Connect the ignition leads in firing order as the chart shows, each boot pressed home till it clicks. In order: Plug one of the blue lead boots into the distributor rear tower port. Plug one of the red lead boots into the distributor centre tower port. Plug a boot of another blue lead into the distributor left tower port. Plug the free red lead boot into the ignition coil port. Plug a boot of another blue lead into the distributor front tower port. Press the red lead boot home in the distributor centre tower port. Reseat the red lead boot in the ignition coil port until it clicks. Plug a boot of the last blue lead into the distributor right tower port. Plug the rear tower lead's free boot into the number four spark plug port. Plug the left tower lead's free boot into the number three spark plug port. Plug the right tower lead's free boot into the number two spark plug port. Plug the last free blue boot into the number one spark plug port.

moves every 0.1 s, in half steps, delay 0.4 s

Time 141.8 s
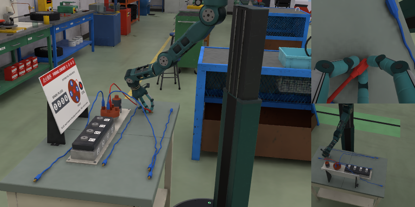C519 R495693772552585488522473406017t500484653i514508653m485509653e519607734

R500502500t500516491i479488486m524486484
Rt500517491m525486483
R500500500
hold
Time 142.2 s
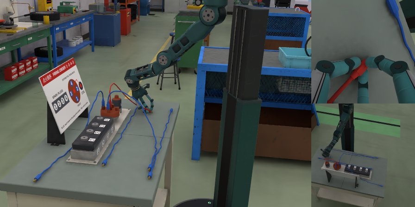C519 R495693772552585488523473406012t500486651i512507651m487508652e518606734

R498498501
R498490501
R498478501501500502500t500511494i485492491m518489489
R496462502502500504500t500510495i486492492m517490490
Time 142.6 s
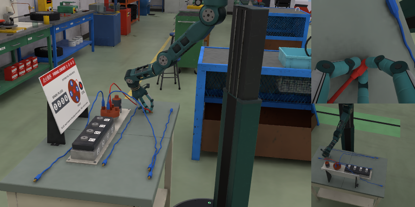C519 R495693772552585488522473406012t500486651i512507651m487508652e519607734

R494446501502500506500
R483438501505498517500t500512494i485492491m519489488
R471434499508496529500t500514492i483490489m521487486
R462428499510496539500t500516491i480489487m523486484
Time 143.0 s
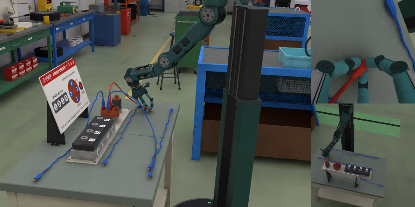C519 R495690772551585488523474406012t500486651i512507651m486508652e523611732

R458418499513494545500i479489486m524486483
R453406492514490553500t500516491m524485483
R444398487516486556500m524485483
R430406480515484559500
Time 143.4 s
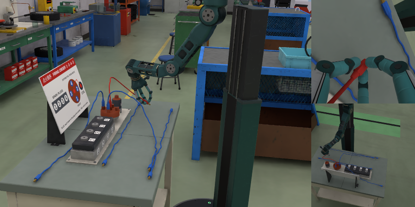C519 R489676772536593494528483406012t500486651i512507651m486508652e532618726

R415422474514482562500
R405456476512480562500
R404492480508480558500
R424526485503484547500
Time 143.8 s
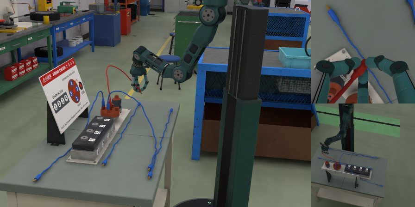C519 R477656771496600507538508408012t500486651i512507651m487508652e541623721

R445544489500488535500
R473550492500492520500
R491542495
R499526498t500514493i482491489m522486485
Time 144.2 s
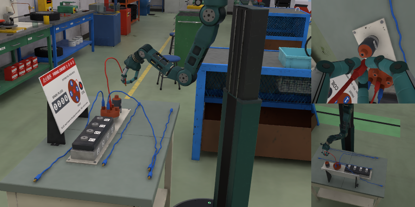C519 R456648766454588510542532415012t500486651i511507651m487508652e547626717

R500510500501500502500t500510495i486493492m518489489
Ri486493492m518489489
R500500500i486493492m518489489
Ri486493492m518489489
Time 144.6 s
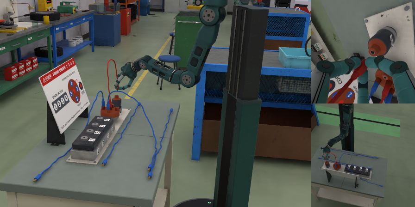C519 R451657765443582508542537417012t500486651i511507651m487508652e549627716

hold
R498500501i486493492m518488489
R496504500502500499500i486493492m518488489
R494506501503500497500i486493492m518488489
R494510501i486494493m518488489
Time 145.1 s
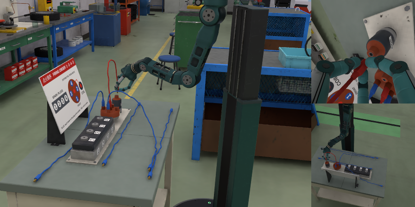C519 R451658765443582508542538417012t500486651i512507651m486508652e549627716

R496514500501500497500i486494493m518488489
R498514501i486494492m518488489
R500512500i486494492m517488489
R500510500i486494492m517488489
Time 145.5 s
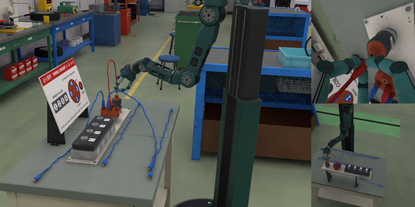C519 R449660765444582509542538418012t500486651i512507651m486508652e548626716

R500508500t499510495i487494492m517488489
Rt499511495i486494492m518488488
Rt499513493i483492490m520486486
Rt499515492i481491488m523485484
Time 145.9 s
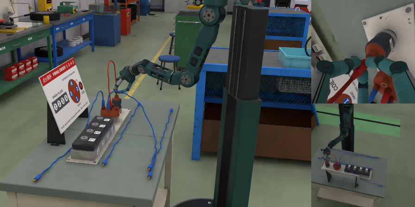C519 R449662765444583509543538418012t500486651i512507651m486508652e548626716

R500504500t499516491i480490487m523485483
Rt499516491i480490487m523484483
Ri480490487m523484483
R498506501i480490487m524484483
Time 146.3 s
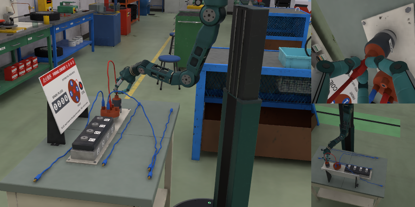C519 R449662765444583509543538418012t500486651i511507651m487508652e548626716

R498508501t499516491i479490486m524484482
R498512501t499516491i479490486m524484482
R498518501t499516491i479490486m524484482
R498522501t499517491i479490486m524484482
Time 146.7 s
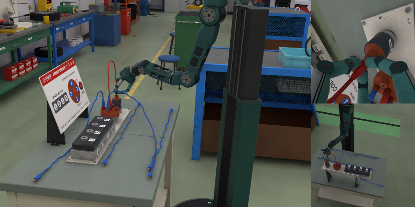C519 R449663765444583509543538418012t500486651i511507651m487508652e548626716

R498522501t499517491i479490486m525483482
R498526501t499517490i478490486m525483481
R498526501t499517490i478490486m525483481
Rt499518490i478489486m525483481
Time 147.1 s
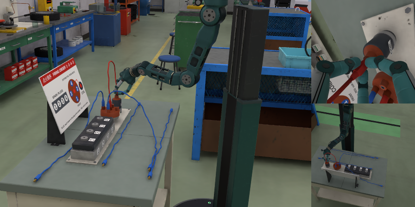C519 R449664765444582510543538418012t500486651i511506650m487508651e548626716

R498516501t500519489i477487483
R498508501i476486482m527484481
R498500501
R500496500
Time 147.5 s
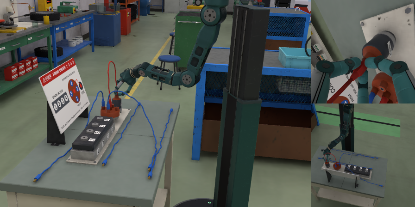C519 R449665765444582510542539418011t500486651i511506650m487508651e548626716

R500492500
Rt500514492i481489487m522488486
hold
Rt500516491i478487484m524486484
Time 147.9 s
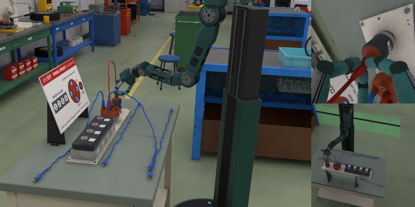C519 R449665765445583509543538418011t500487650i511506651m487508651e548626716

Rt500518490i476486482m527485482
hold
R500496500
R500500500m526485482
R500504500
R498508501
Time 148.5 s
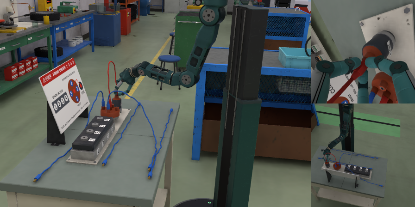C519 R449665765445583509543537418012t500486651i511507651m487508652e548626716

R498514501
R498520501i477487483
R498524501
R496524502499500494500
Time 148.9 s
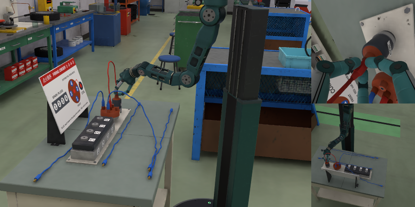C519 R449665765444583509543538418012t500486651i511506651m486508652e548626716

R496524502499500487500
R496524502496500491500
R499524503492500501500
R501524502492502508500
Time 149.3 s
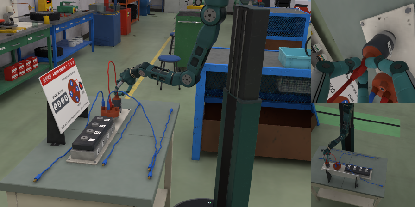C519 R449665765443582510542539418011t500486651i511506650m486508651e548626716

R500524500504502509500t500519489i477487483m527484481
R497524499511500504500
R496524500512500493500
R496524500506500489500
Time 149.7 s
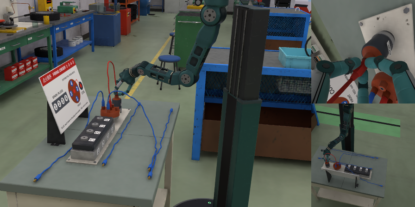C519 R449665765445583507543536417011t500486651i511506650m486508651e547626717

R496524502497500493500
R499520503492500497500
R499510503i476486483
R500500500
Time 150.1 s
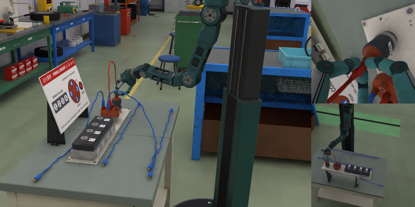C519 R449665765442581512542542419011t500486651i511506650m486508651e549627716

R500496500499502498500
R500494500t500517491i477487484m525486483
Rt500517490i477487483
R501494502t500518490i476486482m526485482
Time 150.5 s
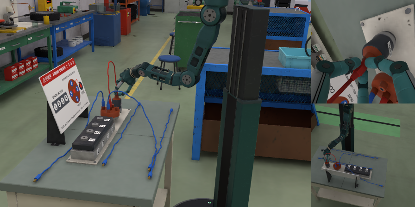C519 R449665765444583510543539418011t500486651i511506651m487508651e548626716

hold
hold
R500496500t500510495i486492492m515491492
R500498500t500501499i499499499m502499499
